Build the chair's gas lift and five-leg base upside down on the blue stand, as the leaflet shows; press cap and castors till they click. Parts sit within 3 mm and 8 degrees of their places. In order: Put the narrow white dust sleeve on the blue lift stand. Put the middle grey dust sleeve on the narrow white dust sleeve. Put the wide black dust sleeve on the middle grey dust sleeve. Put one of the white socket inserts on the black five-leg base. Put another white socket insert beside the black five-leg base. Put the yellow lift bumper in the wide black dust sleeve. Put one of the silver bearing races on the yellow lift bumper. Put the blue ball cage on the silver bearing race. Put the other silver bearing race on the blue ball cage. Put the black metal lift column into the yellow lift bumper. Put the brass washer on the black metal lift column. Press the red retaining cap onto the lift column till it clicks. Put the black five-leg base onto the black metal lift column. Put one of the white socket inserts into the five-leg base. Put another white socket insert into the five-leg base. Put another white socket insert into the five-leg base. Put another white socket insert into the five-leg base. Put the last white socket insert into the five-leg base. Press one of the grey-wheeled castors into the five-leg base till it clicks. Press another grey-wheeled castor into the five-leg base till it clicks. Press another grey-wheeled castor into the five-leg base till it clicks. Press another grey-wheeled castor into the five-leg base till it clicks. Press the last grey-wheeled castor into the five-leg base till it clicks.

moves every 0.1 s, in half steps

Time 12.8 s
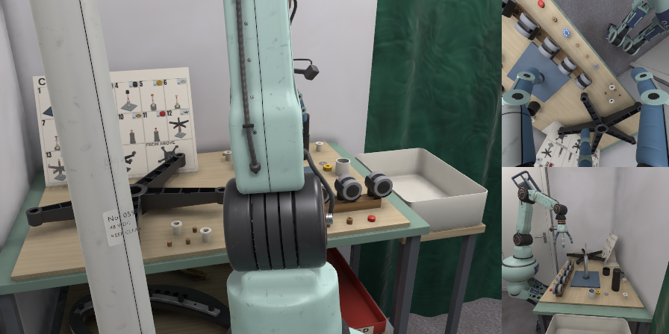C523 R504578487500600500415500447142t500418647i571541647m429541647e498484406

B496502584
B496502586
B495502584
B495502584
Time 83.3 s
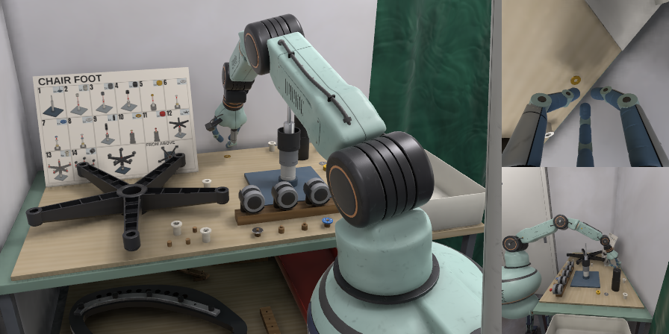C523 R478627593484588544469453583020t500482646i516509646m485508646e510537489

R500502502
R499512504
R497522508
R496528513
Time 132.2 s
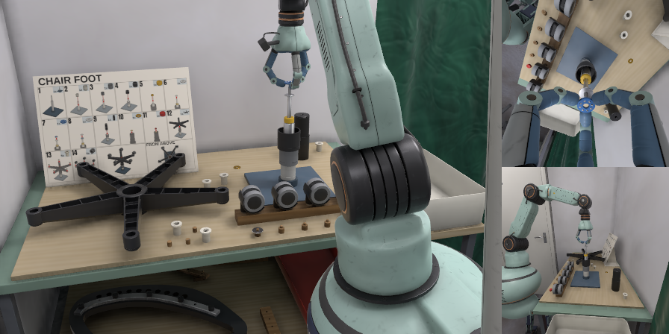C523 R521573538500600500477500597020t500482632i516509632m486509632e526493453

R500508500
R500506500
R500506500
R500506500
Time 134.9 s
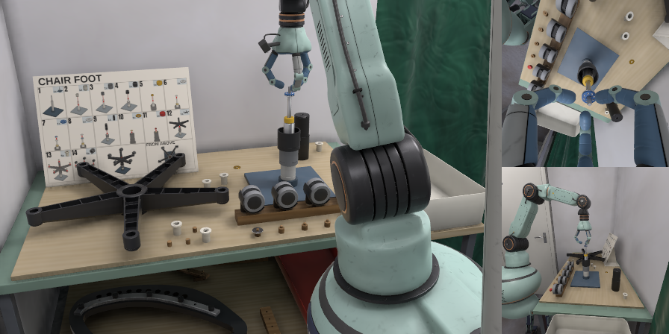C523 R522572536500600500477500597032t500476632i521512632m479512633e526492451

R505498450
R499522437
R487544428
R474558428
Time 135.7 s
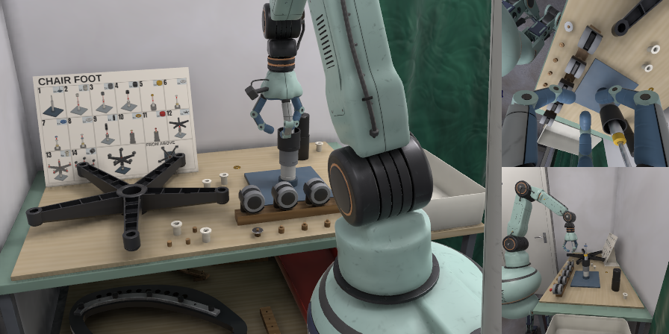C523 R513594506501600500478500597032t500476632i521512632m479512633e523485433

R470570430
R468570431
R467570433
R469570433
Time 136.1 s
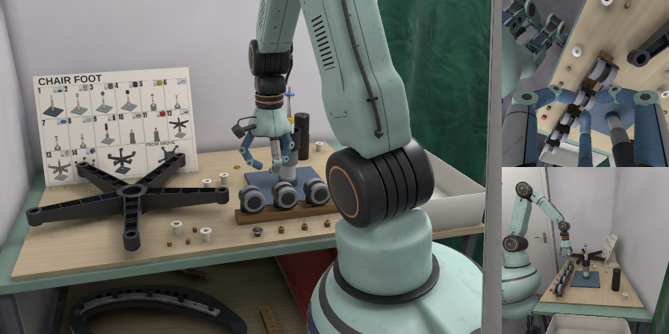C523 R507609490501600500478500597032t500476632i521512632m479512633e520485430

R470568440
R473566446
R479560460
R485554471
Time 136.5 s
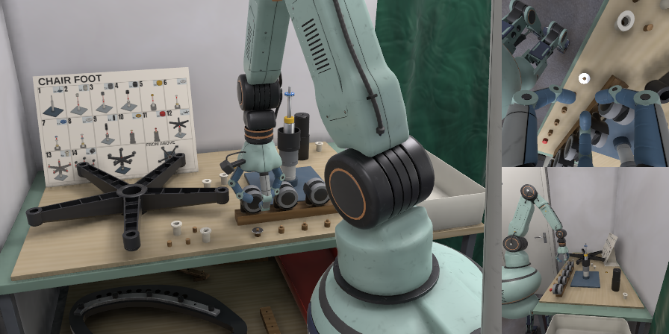C523 R501623480501600500478500597032t500476632i521512632m479512633e515488432

R491546484
R495536493
R498520500
hold
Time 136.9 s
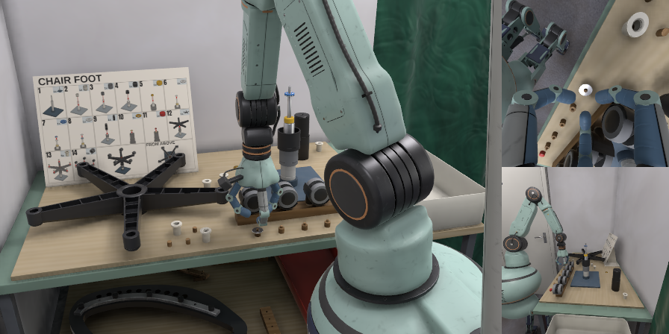C523 R501630478501600500478500597032t500476632i521512632m479512633e511491437

R500500500
hold
R500502500
R500512500
R500522500
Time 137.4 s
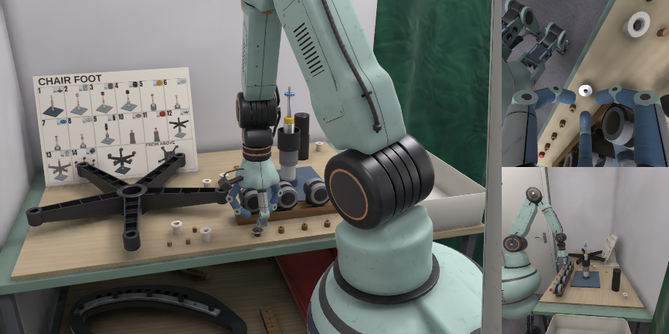C523 R501631478501600500478500597032t500476632i521512632m479512633e510491438

R500528502
R500530500
R500528500
R500524500
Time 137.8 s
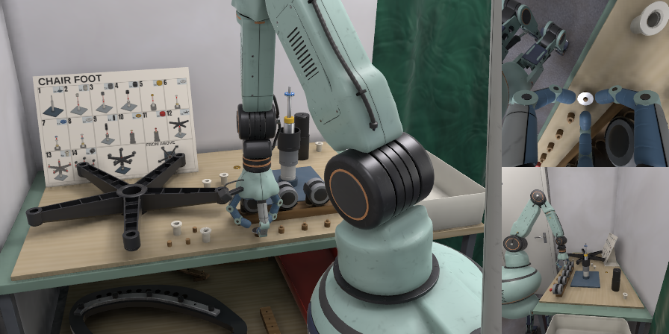C523 R501637478501600500478500597032t500476632i521512632m479512633e507495444

R500518500
R500512500
R500506500
hold
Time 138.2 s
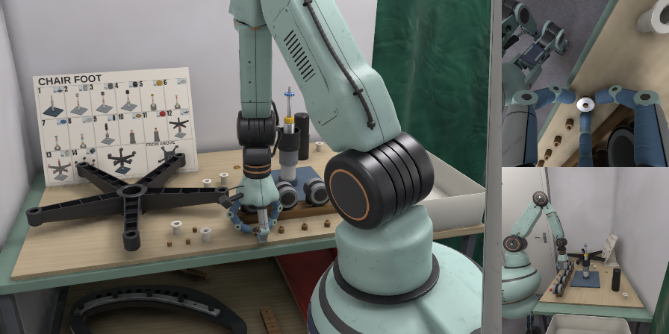C523 R501640478501600500478500597032t500476632i521512632m479512633e506497446

hold
Rt500505500i496497500m505497499
Rm505497499
Rm504497500
Rt500503500i496498500m504498500
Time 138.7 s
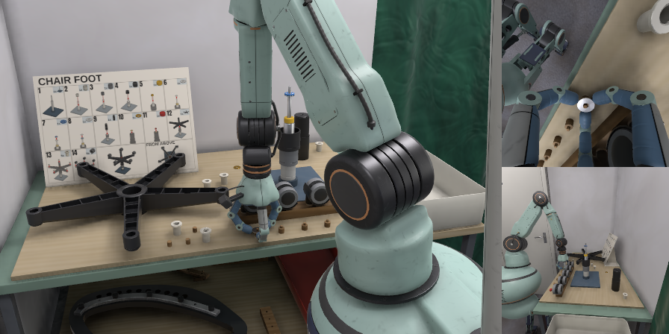C523 R501640478501600500478500597023t500481632i517510632m483510632e506497446

Rt500503500i496498500m504498500
Rt500498500i500501500m502499500
Rt500500499i497498498m502499498
Rt500502498i495497496m504498497
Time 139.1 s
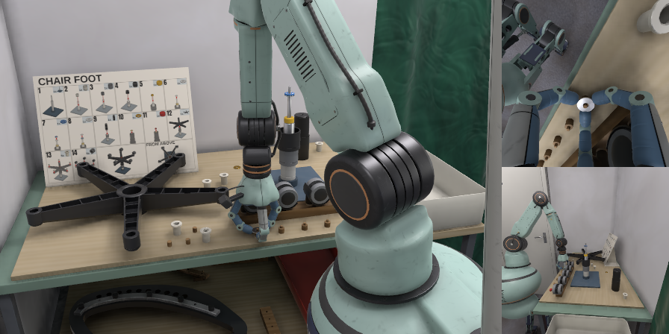C523 R501640478501600500478500597022t500480632i517510633m485509633e506497446

Ri495497497
Rt500503499m504498498
hold
Ri499500500m502499499
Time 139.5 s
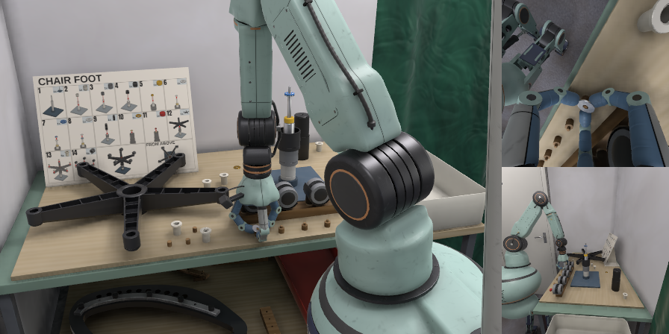C523 R501640478501600500478500597017t500482632i513507631m486508632e506497446

hold
R500496500
R500480500
R502458502
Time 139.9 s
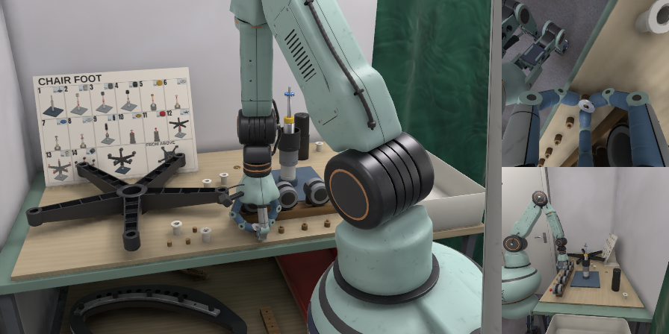C523 R501638478501600500478500597016t500483631i512508631m487507631e507495444

R506436503t500502500i498499500m503498499
R508422510502500500500i498499499m503498499
R511432516t500504502i498498502m502499502
R508466512t500504501i498499502m502499502
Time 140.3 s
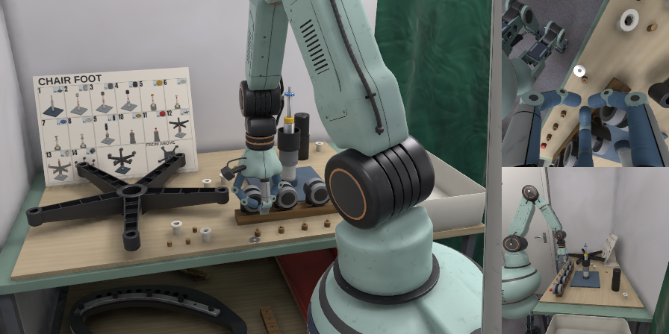C523 R502624480500600501478499597010t500485632i511506631m490506631e515488433

R501494504t500504501i498499502m502499502
Rt500505500i496498501m504498501
R500500500t500505500i496497500m504498500
Rt500505500i496497500m505498500
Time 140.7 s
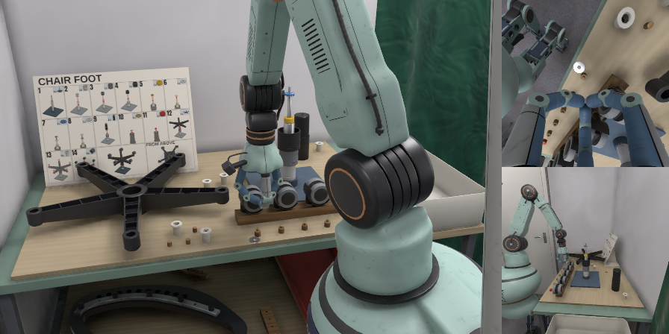C523 R502623481500600501478499597002t500491633i508505633m492504633e515488433

R500500498500504500500t500488501i510506500m489506500
R499502496500510500500i511507499
R496504491500516500500t500488499m489506499
R494506489500522500500
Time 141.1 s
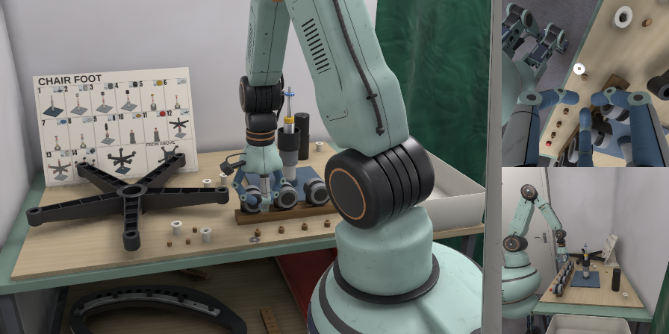C523 R502623480500600501485499599023t500480633i516510632m484509633e515488432

R494508487500528500500
R492508486500532500500i501500500
R491508484500532502500
R491510484500532502500
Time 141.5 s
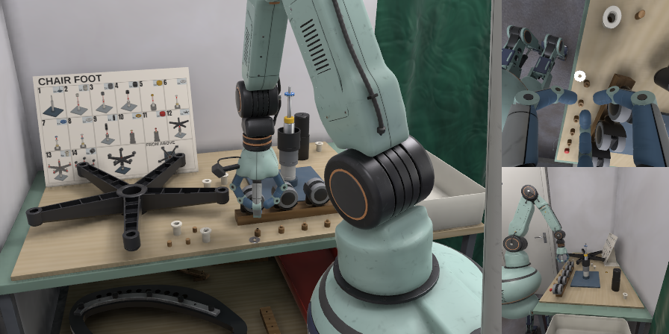C523 R500625477500600501508499600027t500478632i518511632m481511632e514488432

R493510484498534500500
R494510489498532500500
R494510491500528500500
R495512493500524500500
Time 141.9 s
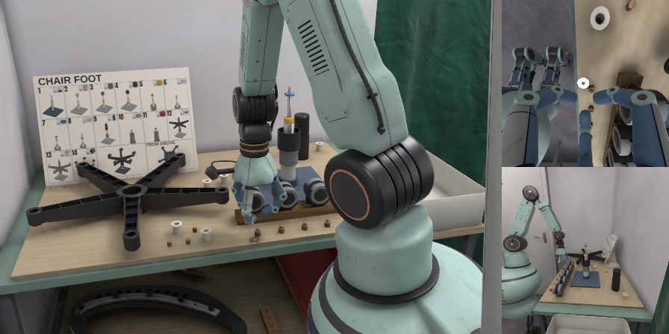C523 R499627474500600500531500595027t500478632i518511632m481511632e512489432

R497514495500518500500
R498516500500512500500
R498516500500506500500
hold
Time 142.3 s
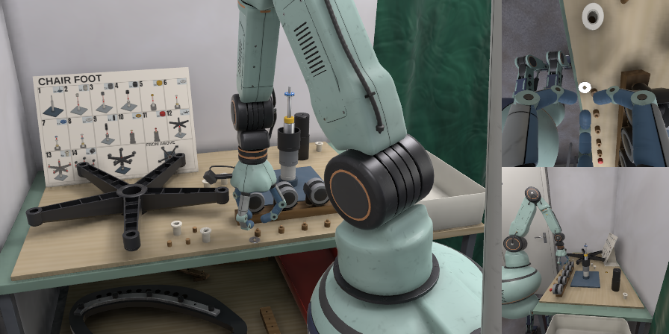C523 R498630473501600500541500591027t500478632i518511632m481511632e510490435

hold
hold
R500512500
R500524500
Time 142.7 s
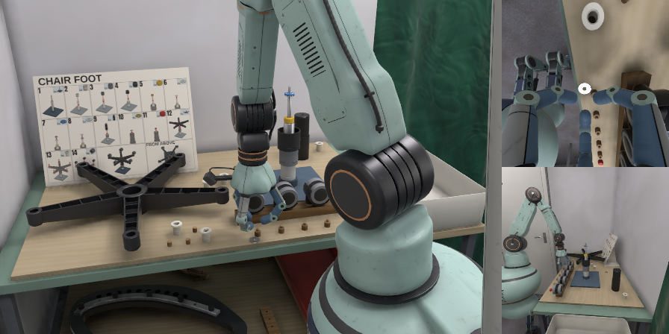C523 R498632473501600500541499591027t500478632i518511632m481511632e509491436

R502530500
R502532500
R500530498
R500524500
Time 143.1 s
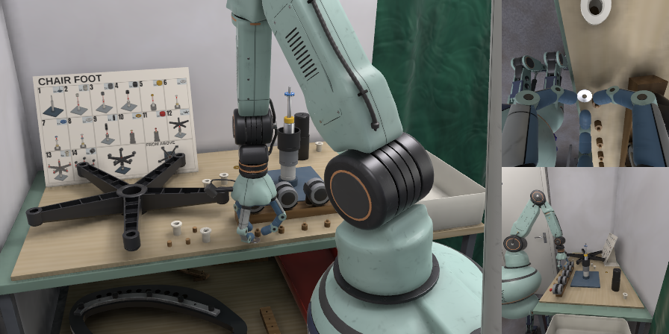C523 R499638473501600500541500591027t500478632i518511632m481511632e505495441

R500518500
R500514500
hold
R500502500
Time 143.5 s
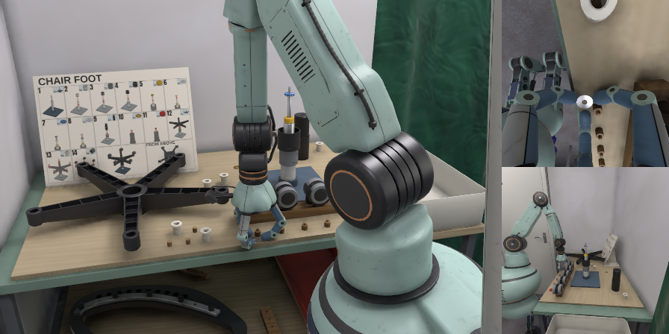C523 R499641473501600500541499591027t500478632i518510632m481510632e504497444

hold
hold
Rt500505500i496498500m504498500
hold
hold
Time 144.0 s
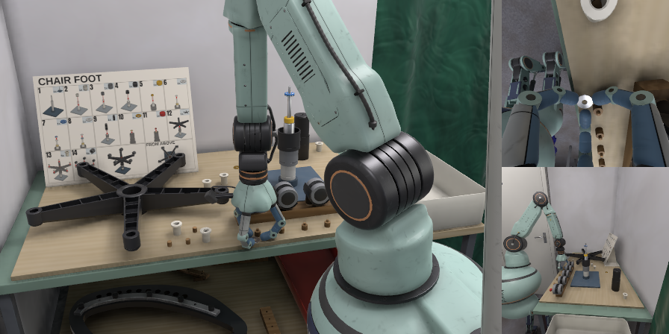C523 R499641473501600500541499591021t500482632i516509632m484509632e504497444

Rt500504500i496498500m504498500
Ri496498500m504498500
Rt500499500i499499500m501499500
Rt500501498i496498497m504498497
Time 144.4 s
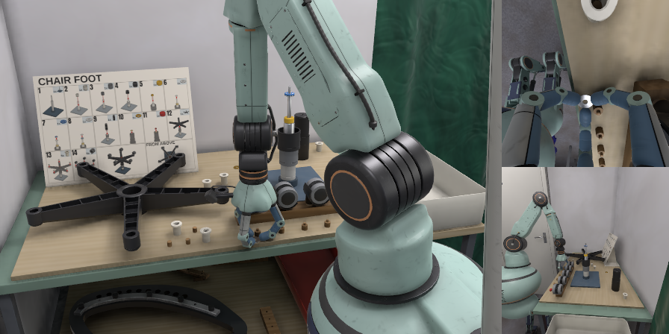C523 R499641473501600500541499591018t500483633i515509633m485509633e504496444

Rt500502497i496497496m505497496
Rt500504498i495497497
Rm505497497
hold
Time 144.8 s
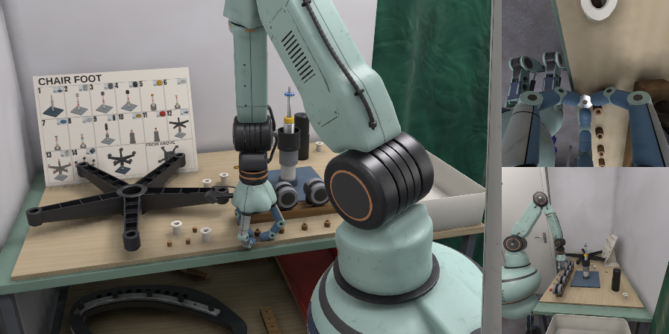C523 R499641473501600500541499591018t500483632i515508632m485508632e504497444

hold
R500484500
R500462500498500500500
R502444498
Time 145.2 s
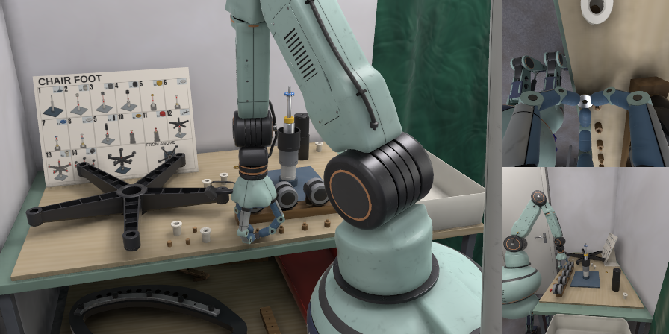C523 R499637473501600500541500591018t500483633i515508633m485508632e506494441

R506434499498500498500
R512426512499498496500
R517422529498498498500
R519424550
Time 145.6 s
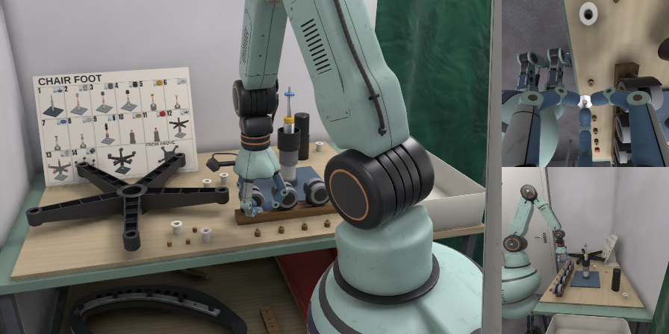C523 R501621476502600499540500592018t500483633i515508633m485508632e515487430

R522430567
R523434573
R525432576500502500500
R525430574
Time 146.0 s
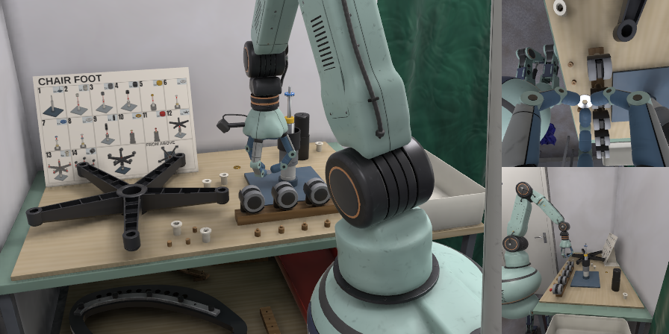C523 R506606492501600498540501592018t500483633i515508633m485508632e520485429

R523430573
R523430573
R523430573
R523434573502500500500
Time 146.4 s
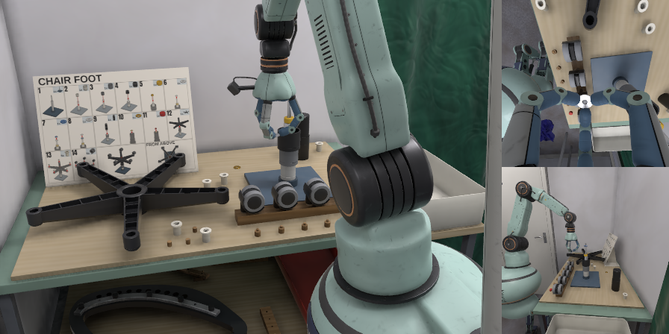C523 R511590508501600498540501591018t500483633i515508633m485508632e522486433

R525434576
R525434574
R524434571500502500500
R522438567
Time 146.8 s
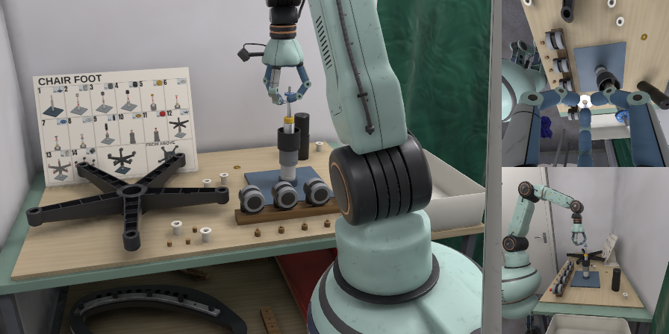C523 R516575524501600499541501591018t500483633i515508633m485508632e525488442

R520444560
R517456552502500500500
R515468543
R509490530
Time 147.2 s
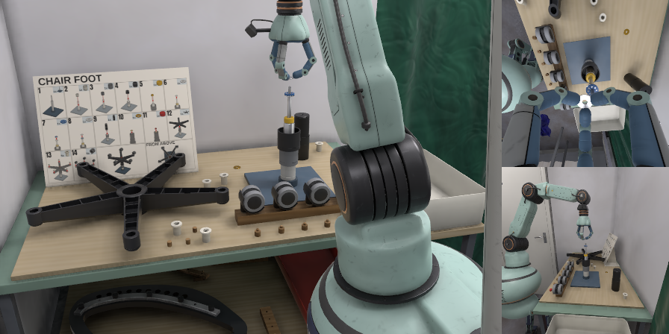C523 R520565536500600499541501591018t500483633i515508633m485508632e527491450

R505510519
R502512511
hold
hold
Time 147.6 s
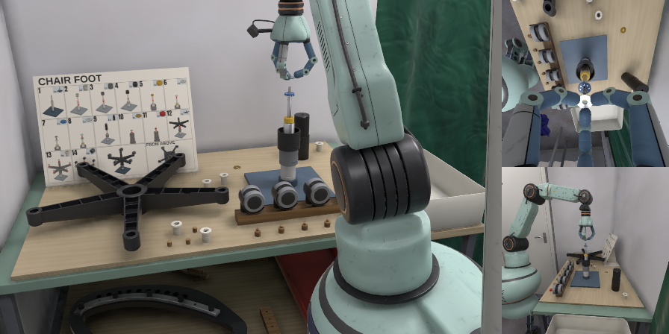C523 R521567539500600499541501591018t500483633i515508633m485508632e527493453

hold
R500502498
R498506498
R498510498
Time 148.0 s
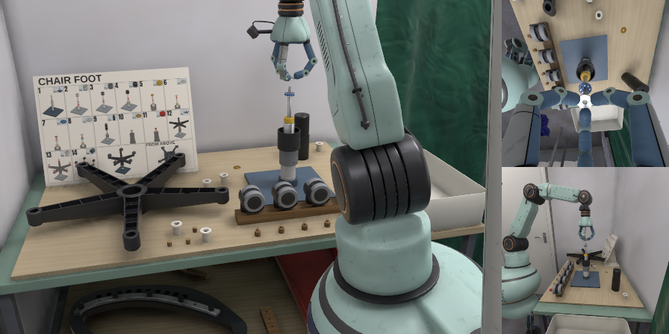C523 R521568538500600499541501591018t500483633i515508633m485508632e527492453

R500512500
R500510500
R500510500
R500510500
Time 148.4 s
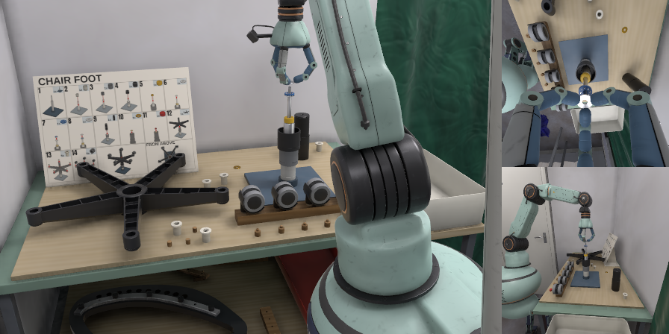C523 R521570538500600499541501591018t500483633i515508633m485508632e527493453

R500510500
R500508500
R500508500
R500506500
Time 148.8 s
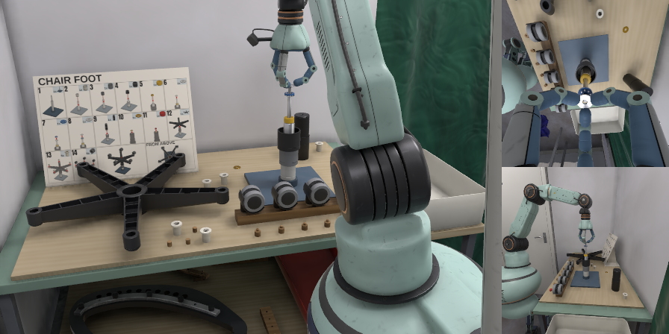C523 R521572538500600499541501591018t500483633i515508633m485508632e526493453

R500504500
R500506500
R500508500
R500510500
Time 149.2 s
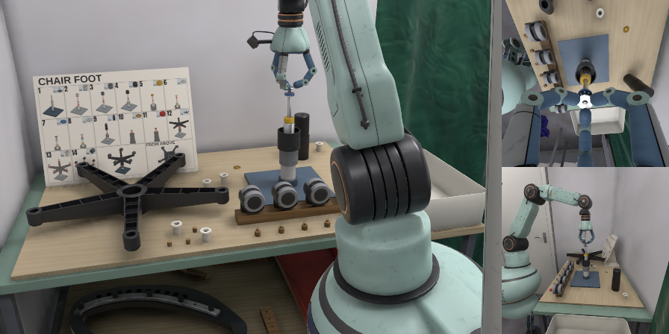C523 R521573538500600499541501591018t500483633i514508632m485508632e526493454

R500510500
R500510500
R500510500
R500508500t500502499i498498499m502498499
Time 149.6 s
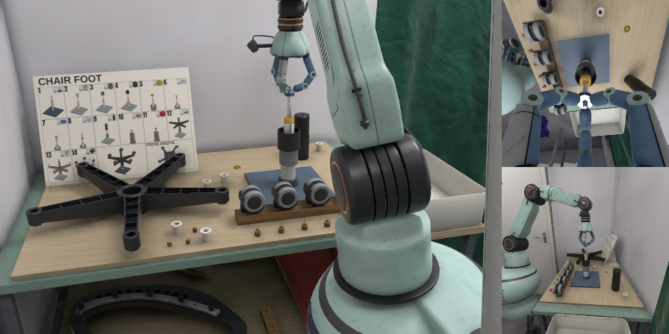C523 R521576538500600499541501591018t500483633i514508632m485508632e526493454

Rt500500499i499500500m501500500
Rt500498500i502501500m498501500
Rt500496500i504502500m496502500
hold
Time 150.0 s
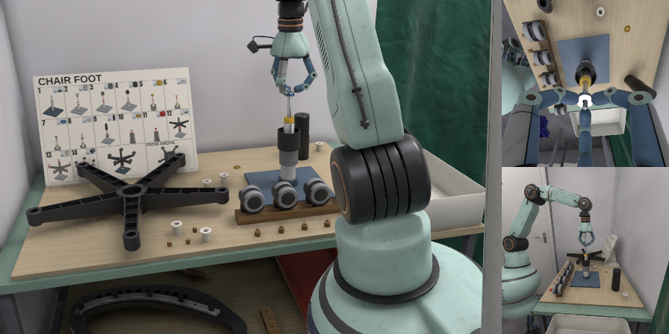C523 R521576538500600499541501591023t500480633i516509633m483509632e526493454

Ri503502500
hold
hold
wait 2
R500480500
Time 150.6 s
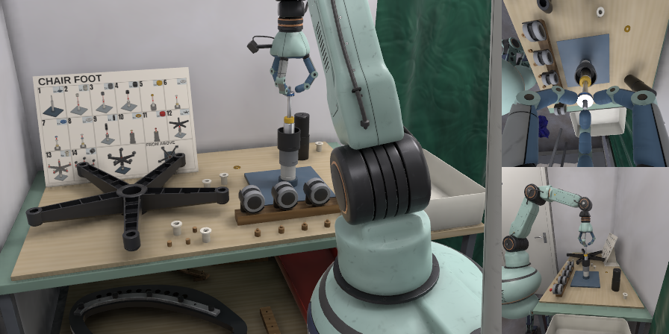C523 R521575538500600499541501591027t500479633i518511633m481510633e526493454

R500462502t500494500i505502500m495503500
R501464516502500500500t500487503i513507505m487508505
R502476533t500486505
R505494554504502499500
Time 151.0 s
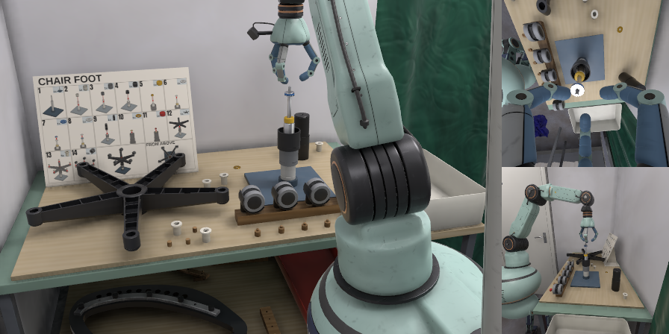C523 R521568544500600500541499591052t500466636i529517637m471517637e527494456

R510512569507502497500
R515530576507500495500
R518544580509500496500
R520552581511500496500
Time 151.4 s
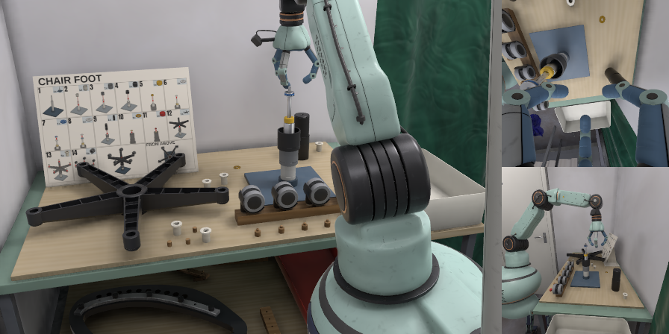C523 R524576561503600506542493591056t500464638i531518638m469518637e528503469

R522556579511500496500
R525558578511500496500
R525558574511500496500
R522556569511500496500
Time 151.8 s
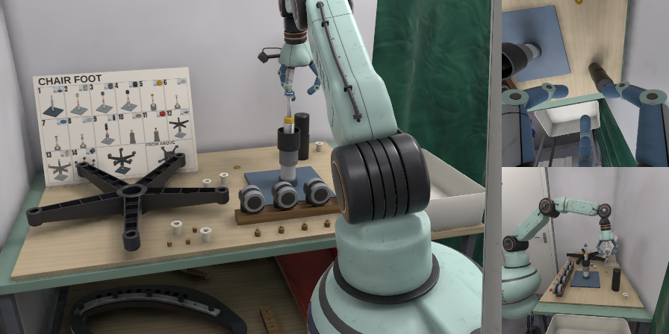C523 R530588577506599513542486590056t500464638i531518638m469518637e530515482

R519552562509500497500
R517546554509500497500
R515542543507500497500
R509536528504500499500
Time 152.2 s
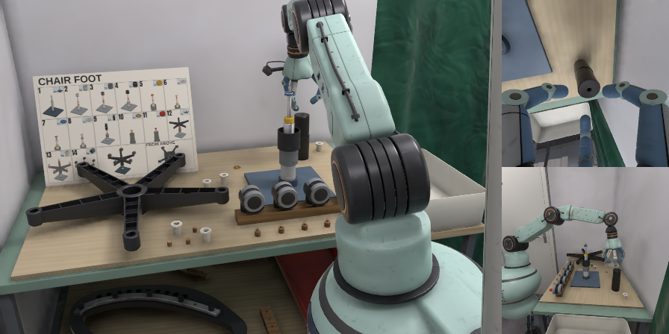C523 R533598588508598517541481589056t500464638i531518638m469518637e532528490

R505532515
R503518505
hold
R500500500
hold
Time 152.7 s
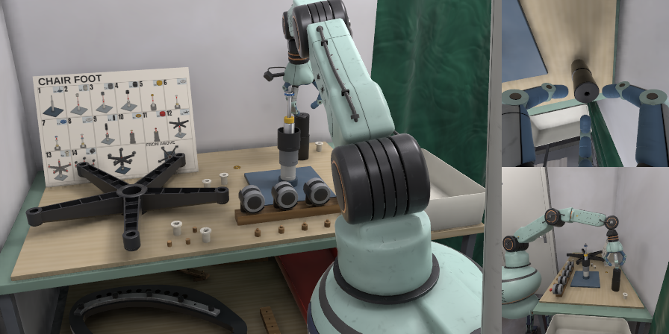C523 R533602590508598518541481589056t500464638i531518638m469518637e533531492

R500502500
R502510502
R501522504
R503530507
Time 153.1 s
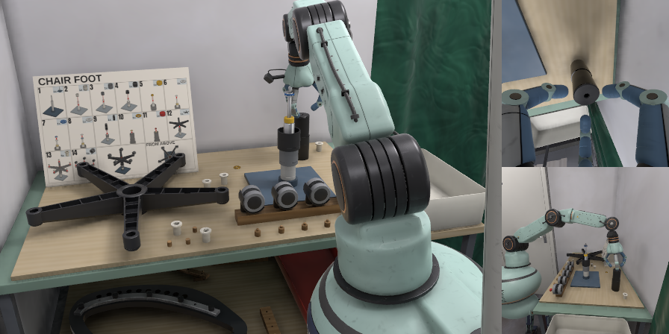C523 R534604590508598518541481589056t500464638i531518638m469518637e533532493

R503530507
R503526505502500498500
R501524504
R501518504
